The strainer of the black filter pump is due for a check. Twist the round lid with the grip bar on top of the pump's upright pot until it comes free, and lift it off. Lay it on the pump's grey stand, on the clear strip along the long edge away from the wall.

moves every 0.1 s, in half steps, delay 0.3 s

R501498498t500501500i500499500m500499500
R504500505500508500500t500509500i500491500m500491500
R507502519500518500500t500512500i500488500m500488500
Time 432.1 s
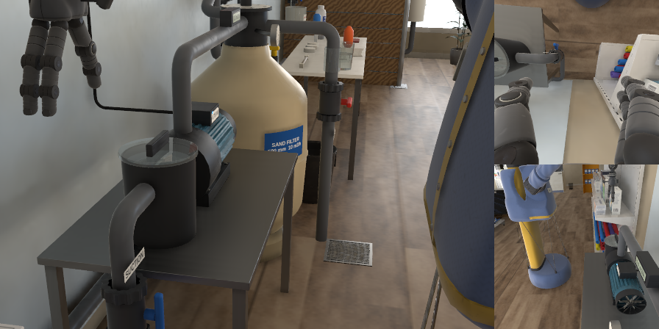C520 R428553478500600500479500402152t500408677i515590678m485590678e508438548

R510504535500526500500t500511500i500489500m500489500
R513504546500528500500t500509499i500490499m500490499
R513506556500530500500t500507500i500489500m500489500e525516539
R516508566500530500500t500506500i500489500m500489500e531516543
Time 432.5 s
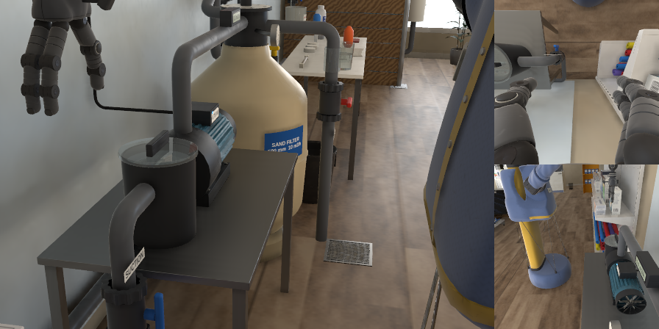C520 R429554481500600500471500404139t500418677i515580679m485580679e508439549

R517510570502528499500t500506500i500489500m500489500
R518510572502528499500t500507500i500489500m500489500
R518510572502528499500t500507500i500489500m500489500
R518510574500530500500t500508500i500489500m500489500e537522546
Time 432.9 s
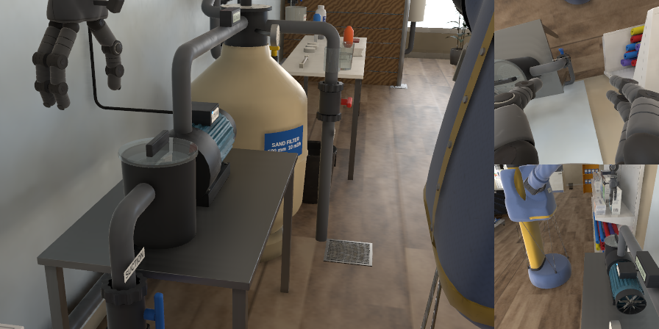C520 R432556494500600499450499413118t500427677i515567678m485567678e514442558

R518510572500530500500t500508500i500488500m500488500e536520542
R518510572502528501500t500509500i500488500m500488500e536522542
R518510572502528499500t500509500i500488500m500488500e533524539
R518510572502528499500t500509500i500488500m500488500e535524538
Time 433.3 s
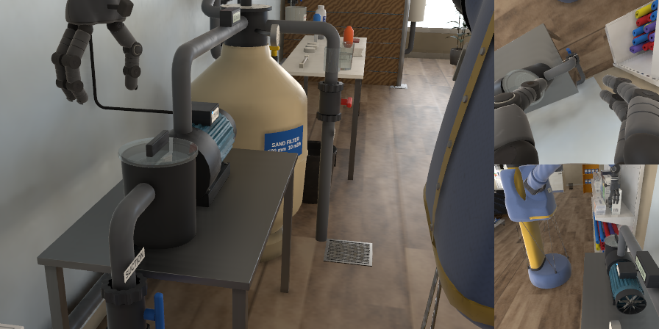C520 R435559510500600499433499426096t500436677i515554678m485554678e522446568

R517510570502528499500t500509500i500495500m500495500e535522536
R518510572502528499500t500511500i500495500m500495500e535524536
R517508570500528500500t500511500i500496500m500496500e534524534
R517510570500530500500t500512500e536524532
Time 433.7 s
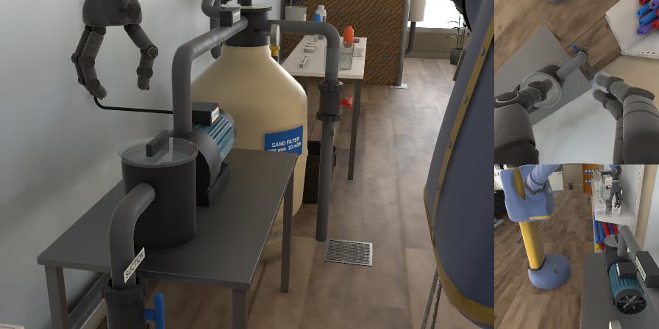C520 R439562526500600500419500441072t500446677i515540678m485540678e530450576

R518512572502530501500t500504499i500495499m500495499
R518514572502528501500t500512497i500489497m500489497
R517516570502528499500t500504499i500497499m500497499
R517520570502528499500t500502501i500503501m500503501e527524524
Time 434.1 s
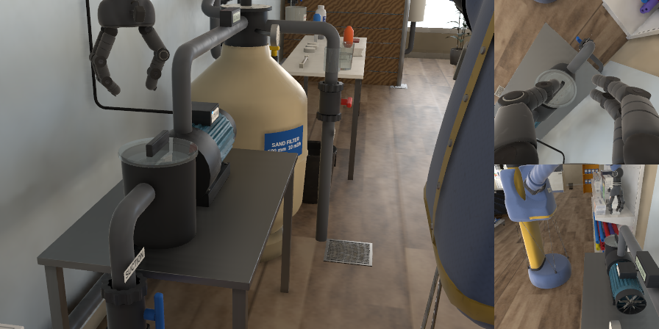C520 R442565541500600499408500460054t500460677i515536678m485536678e538454584

R516526566502528499500
R516530564502528499500t500498501i500504501m500504501
R515538560500530500500
R513544556501530502500
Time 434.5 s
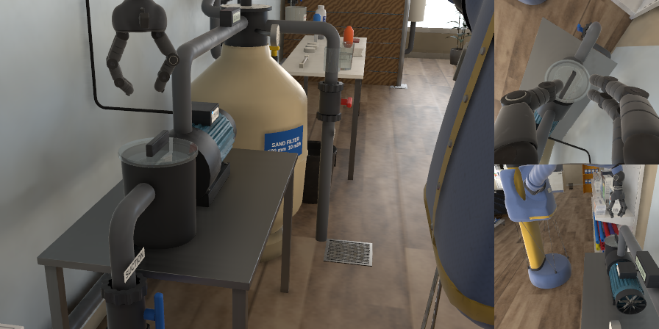C520 R445569557500600500402500479047t500464676i515533678m485533678e545460590

R513550546502528501500e511536518
R511556534502528499500e506530513
R506554523502526499500e499532511
R504546513501522502500e498530509
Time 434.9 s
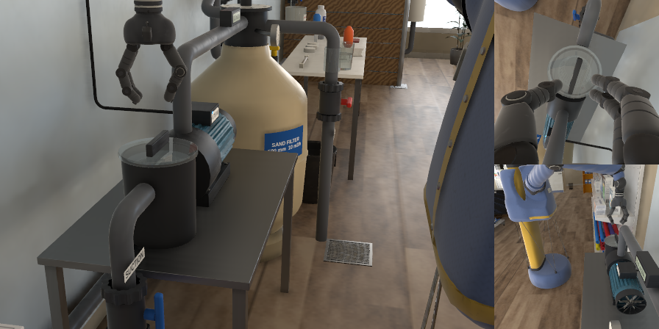C520 R448578570500600499400500501050t500463677i515535678m485535678e550467595

R504536505501516502500
R504524501
R501512498
hold
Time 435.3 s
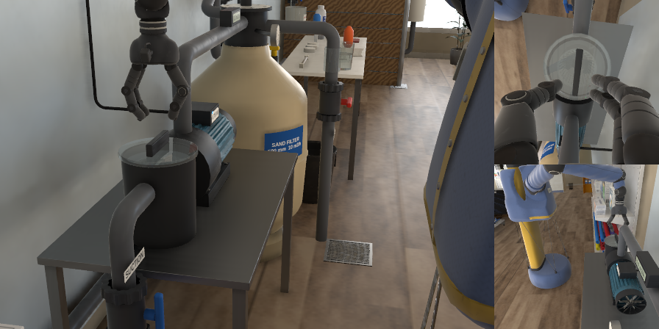C520 R449590575500600500402500519050t500463677i515535678m485535678e551473597

hold
R501496498
hold
R503496497
R503494495
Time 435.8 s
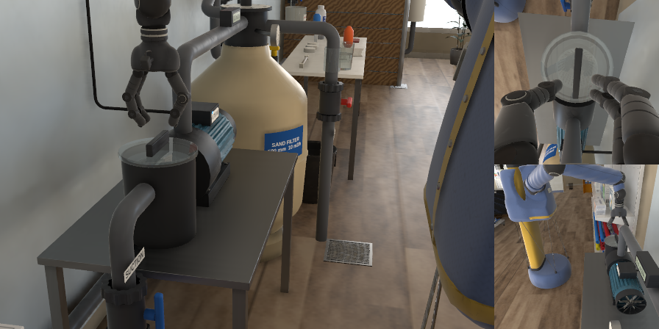C520 R449593575500600500402500520050t500463677i515535678m485535678e551475597

hold
R501494498
hold
hold
R501512496500502500500t500505500i500496500m500496500
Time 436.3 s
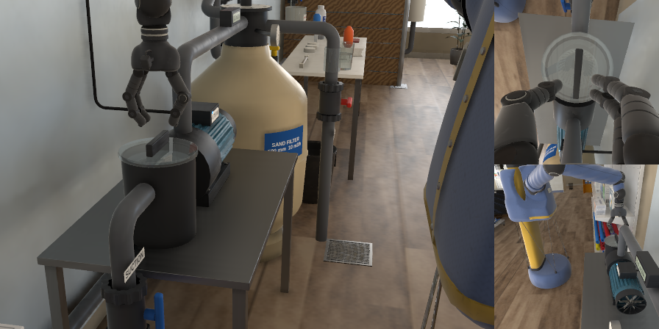C520 R449592574500600500402500520050t500463677i515535678m485535678e551475598

R498528492t500506500i500495500m500495500
R498540492i500495500m500495500
R498540494t500506500i500495500m500495500
R501536496t500506500i500495500m500495500
R503528497t500506500i500495500m500495500e493534506
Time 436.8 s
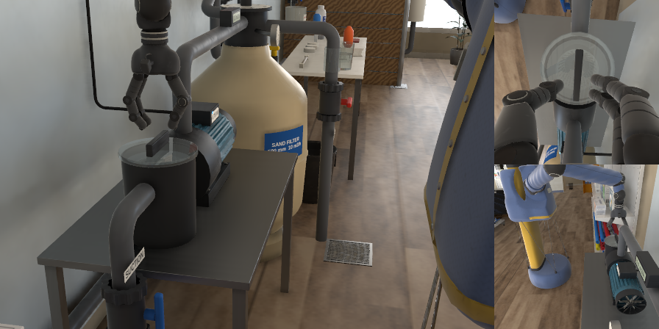C520 R449596574500600500402500521044t500466677i515533678m485533678e550476598

R503520497t500506500i500495500m500495500e496536507
R502512499t500506500i500495500m500495500
R501504498500500500500t500506500i500495500m500495500
Rt500506500i500495500m500495500
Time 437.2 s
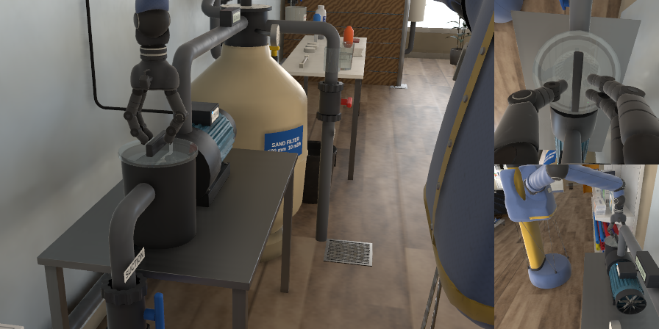C520 R449604573500600500402500521032t500473677i515527678m485527678e548481598

R501496498t500506500i500495500m500495500
Rt500505500i500495500m500495500
Rt500501500i500495500m500495500
Ri500495500m500495500
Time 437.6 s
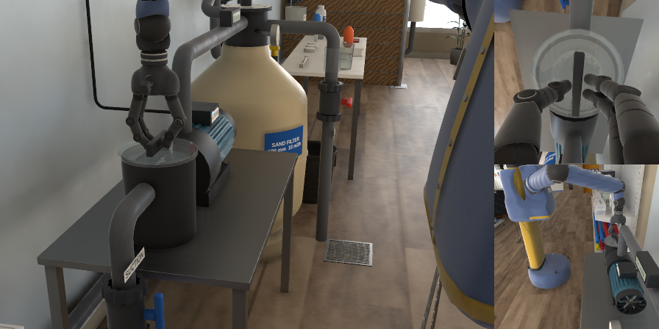C520 R449606573500600500402500521019t500480677i515522678m485521678e548483599

Rt500512495i500492497m500492497
Rt500524489i500485493m500485493
Rt500532483i500479490m500479490
R501496498m500479490
Rt500530484i500478490m500478490
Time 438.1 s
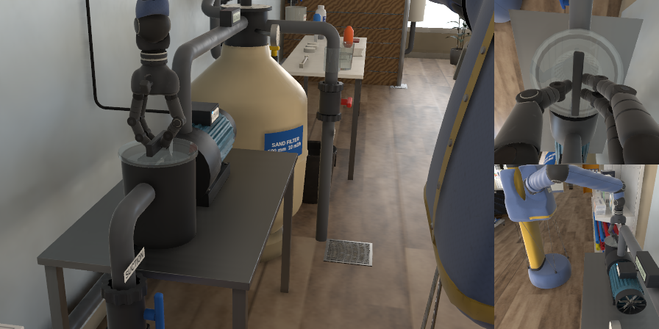C520 R449606574500600500402500521013t500482677i515517679m485517679e548483599

R501496498500488500500
R501496498500476500500
R501494498500464500500
R501494498502456499500
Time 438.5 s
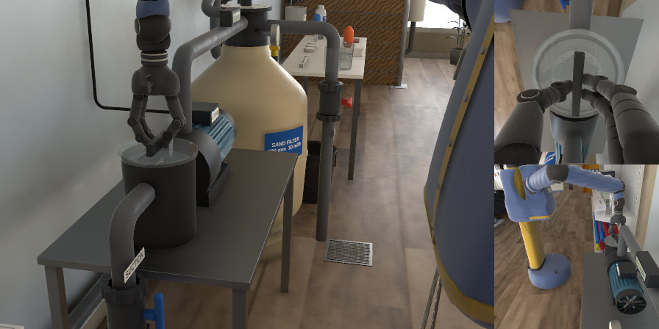C520 R449606573500600500402500521010t500484676i515516678m485516678e548484599

R501496498502444499500i500475489m500481491e492488494
R499496498500434500500i500473488m500483492
R499496498500424500500i500472489m500485493e496504499
R500496500500418500500m500487494e497518503
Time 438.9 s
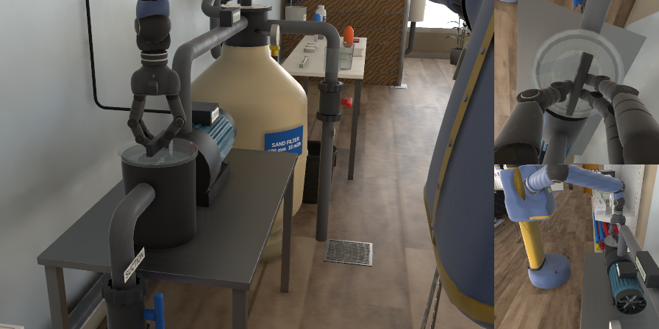C520 R449606573500600500400500494010t500484676i515521678m485513677e548483599

R500496500500416500500
R500496500502418499500i500468487
R499496498502434499500t500529485i500466486
R499496498500456500500e492490494
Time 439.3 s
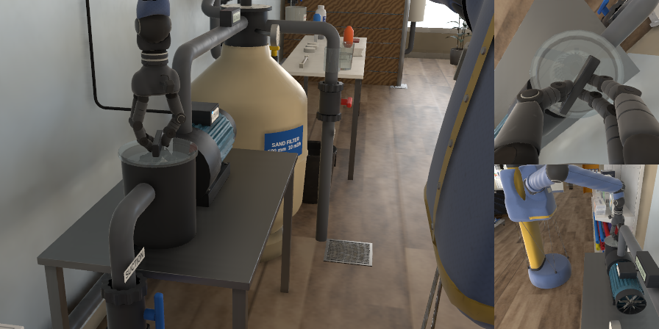C520 R449606573500600500415500448012t500484677i515525679m485512676e548483599

R499496498500468500500
R499496498500472500500
R499496498500472500500
R499496498500470500500
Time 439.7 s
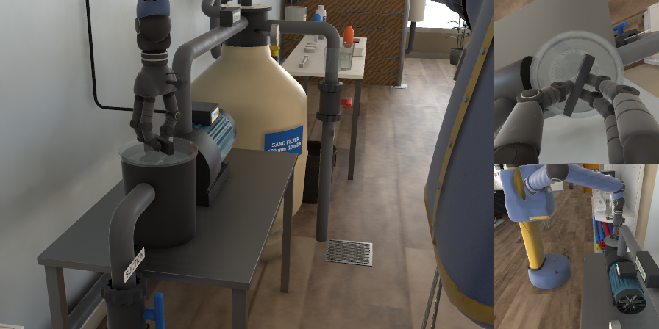C520 R449606573500600500442500419011t500484677i515522679m485513677e548482598

R499496498502454499500e497518503
R499496498500436500500
R499496496500428500500
R499496496500430500500
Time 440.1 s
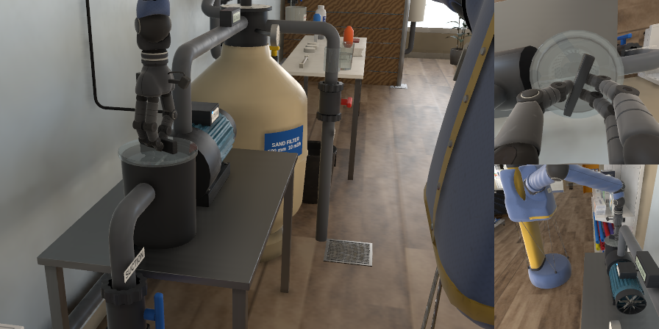C520 R449606574500600500461500408011t500484677i515522679m485513677e547481598

R499496496500438500500
R499496496500448500500
R501496496500460500500e495494497
R501494496500472500500
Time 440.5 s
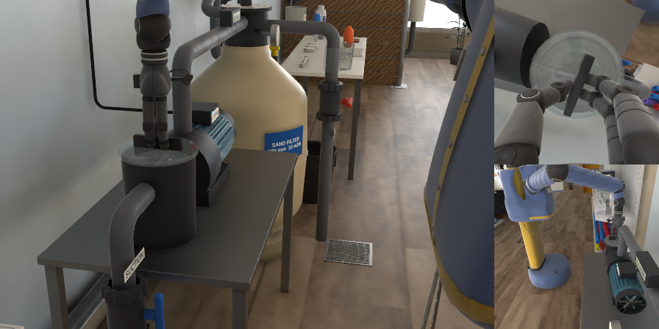C520 R449606574500600500509500400011t500484677i515521679m485513677e547482598

R501492496500486500500
R501488496
R501484496
R501482498
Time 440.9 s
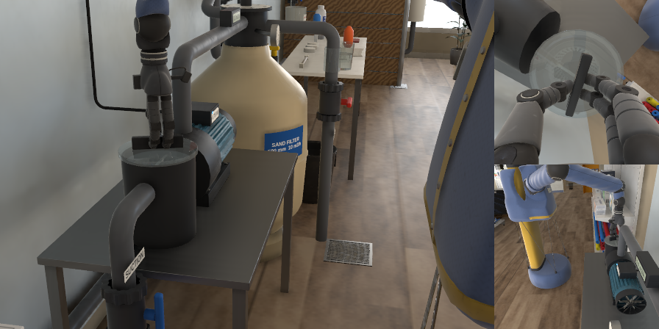C520 R449605574500600500535500406010t500484677i515520679m485514677e547480598

R502482499
R502484499
R501486498
hold
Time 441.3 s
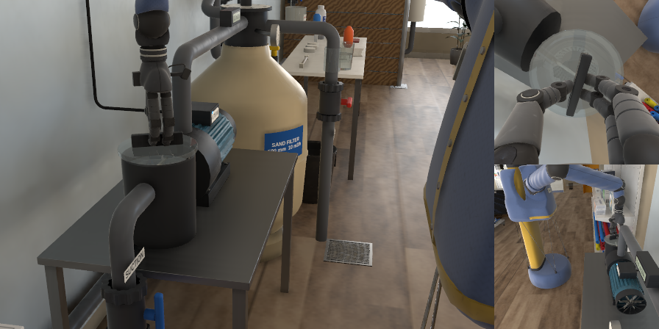C520 R449603573500600500535500406010t500484676i515520679m485514677e547480598

hold
hold
R512486499
R525474499
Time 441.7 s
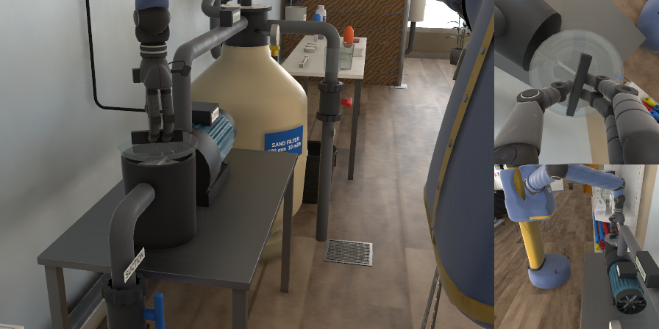C520 R449602573500600500535500406010t500484676i515520679m485514677e548479598

R542466501e539494512
R556468501e552498517
R578476503e573510525
R595486505e587524530
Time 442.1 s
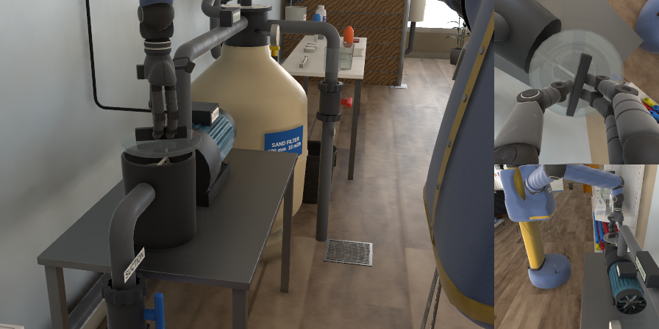C520 R452599574500600500535500406010t500484676i515520679m485514677e551479599

R605498506e598534531
R612504508e605542529
R612508508e609552526
R611512513e610562522
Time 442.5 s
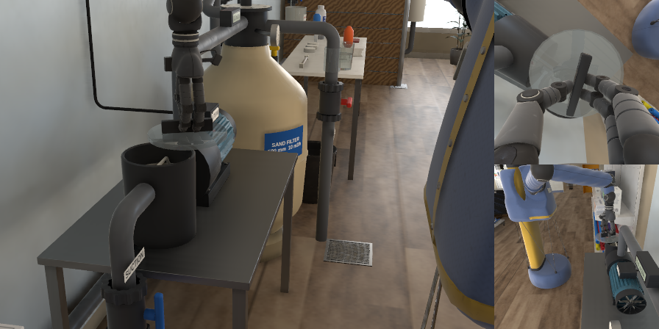C520 R469595575500600500535500406010t500484676i515520679m485514677e566480604

R603526526e604572517
R591542537e599580512
R569556547e576572506
R547560551
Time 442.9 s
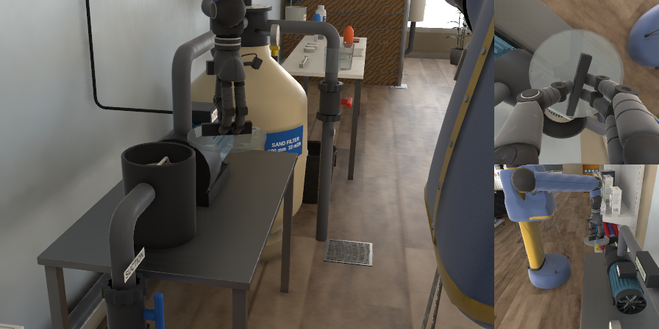C520 R492598578499600500535500406010t500484676i515520679m485514677e590491609

R537562558i500470485m500485494
R533566568
R531562581
R527554592
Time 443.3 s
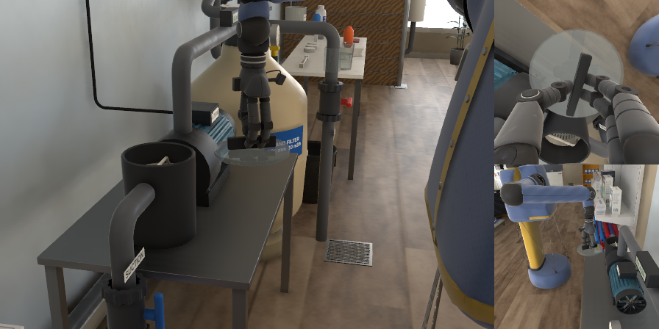C520 R505611588500600499535499406010t500484676i515520679m485514677e607505611

R521542598502500501500
R516532603
R511522607
R509520608
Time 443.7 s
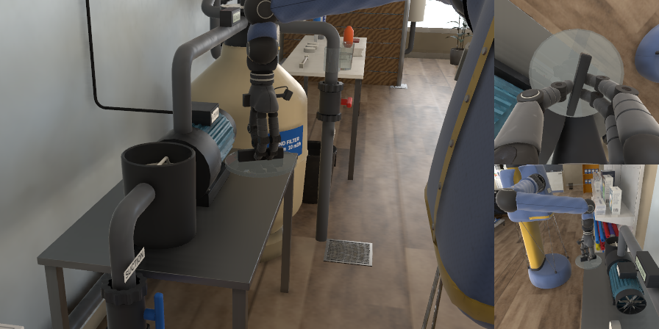C520 R512625606501600499535499406010t500484676i515519678m485514677e614512610

R508524606
R506530606e469486502
R500542591e453478503
R493558572e435476503
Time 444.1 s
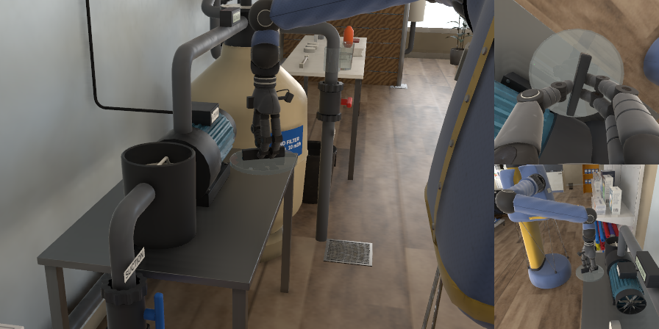C520 R514631629501600499535499406010t500484676i515519678m485514677e615514610

R486568547
R484564525
R486552510
R488540501
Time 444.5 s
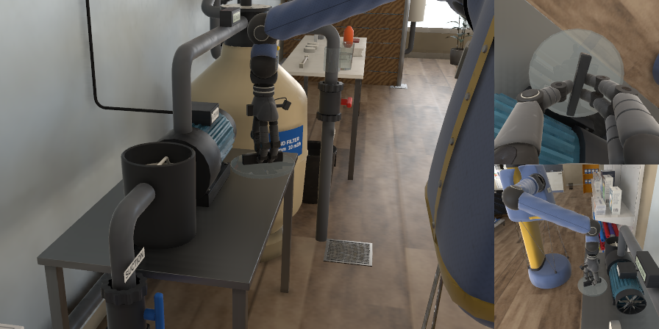C520 R513643647501600499535499406010t500484676i515519678m485515677e606510611

R491526498e473514501
R495518497e484520500
R501512498e489516499
R499506498e489514499
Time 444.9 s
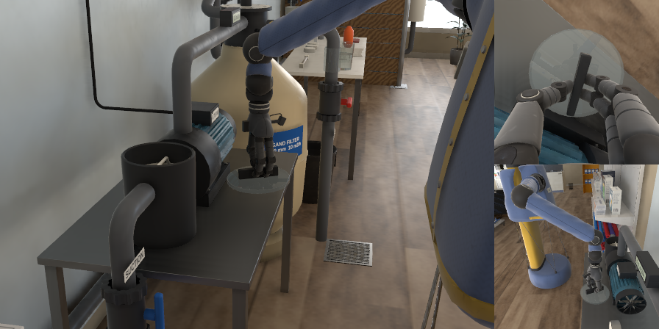C520 R511655650501600500535499406010t500484676i515519678m485515677e595509611

R499502498e490510501
R501502498e490510501
Re492508500
hold
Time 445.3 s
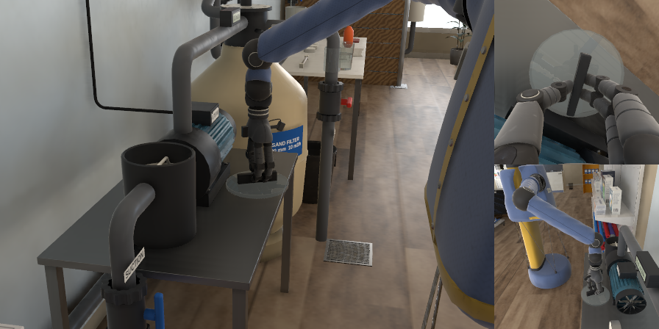C520 R510658650500600500535500406010t500484676i515519678m485515677e594512611

Ri500470485m500486495
hold
Rt500527486i500472487
R501498498t500514494i500485494m500493498
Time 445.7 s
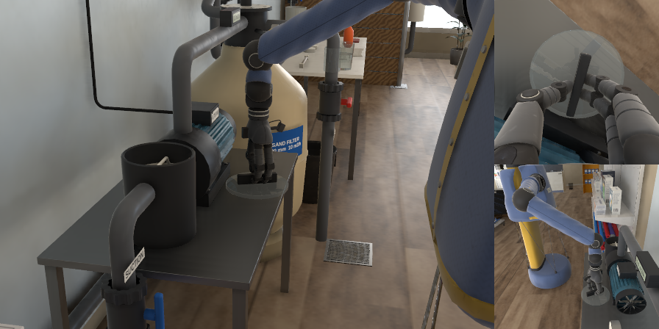C520 R510659650500600500535500406010t500484676i515519678m485514677e595513611

Rt500499500i500500501m500499500
Rt500498500i500502500m500502500
Rt500498500i500503500m500503500
Rt500497500i500504500m500504500
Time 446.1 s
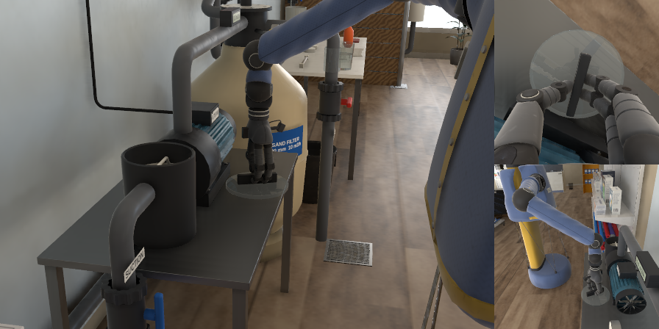C520 R510659650500600500535500406011t500484677i515520678m485515677e595514611

Rt500490499i500508499m500510500
Rt500486499i500510499m500512500
Rt500489500i500506500m500511501
Ri500503500
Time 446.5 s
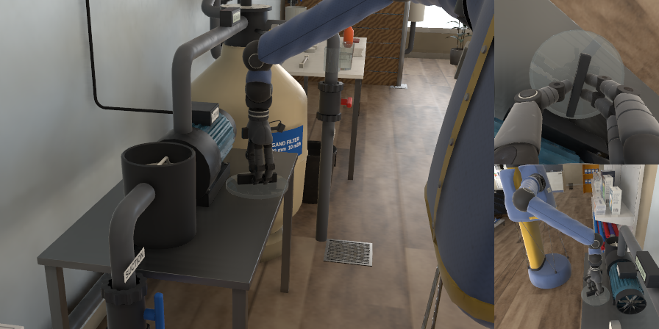C520 R510659650500600500535500406018t500480677i515523679m485518677e595514611

hold
R499486498
R499470498e504508501
R501452498e518510499
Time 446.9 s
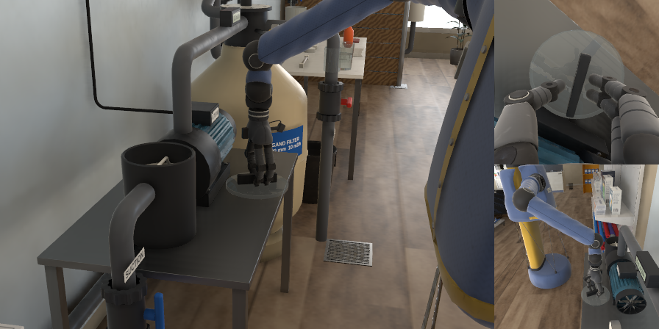C520 R510659650500600500535500406040t500468677i515531678m485530678e595514611

R506438498e525508499
R507422496
R515410496
R521410494
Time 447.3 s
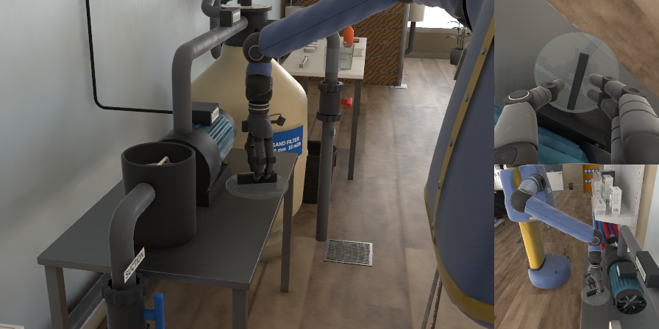C520 R510652650500600500535500406040t500468677i515531678m485530678e598514611

R527418493
R526436491
R521450492
R515468496
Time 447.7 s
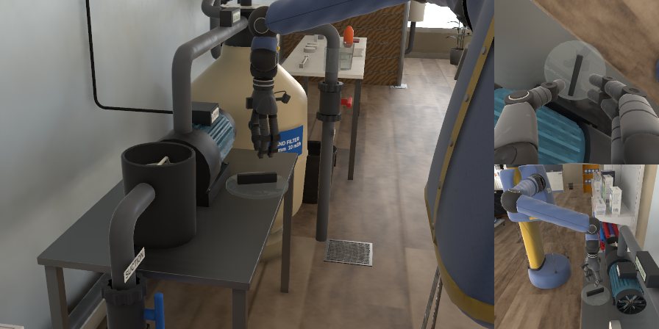C520 R514635649499600501535501406040t500468677i515531678m485530678e609514611

hold
hold
hold
hold
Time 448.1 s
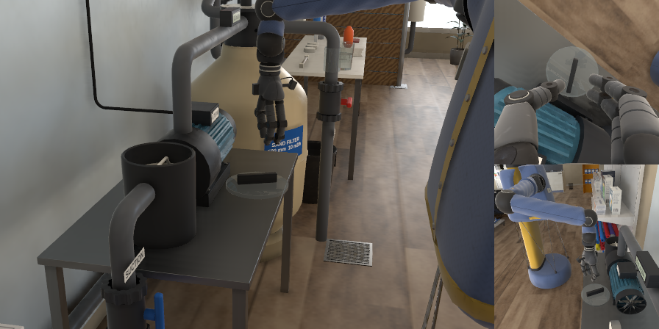C520 R517626648500600500535500406040t500468677i515531678m485530678e616514610

hold
hold
hold
hold
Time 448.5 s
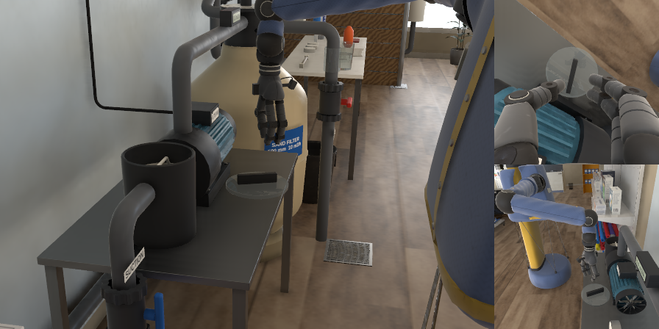C520 R517626648500600500535500406040t500468677i515531678m485530678e615514610

R501496498
hold
hold
hold
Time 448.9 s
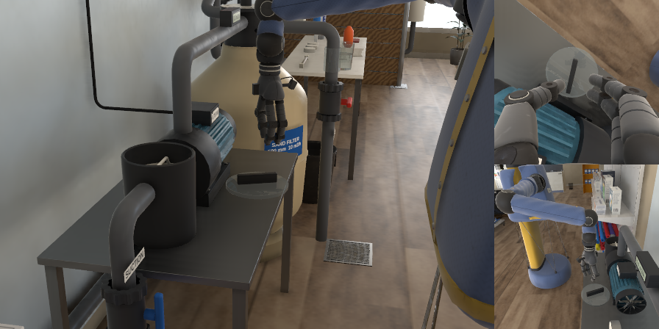C520 R517626648500600500535500406040t500468677i515531678m485530678e615514610

hold
hold
hold
hold
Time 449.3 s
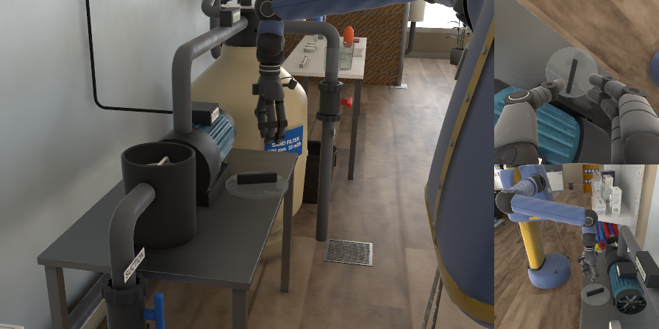C520 R517626648500600500535500406040t500468677i515531678m485530678e615514610

done
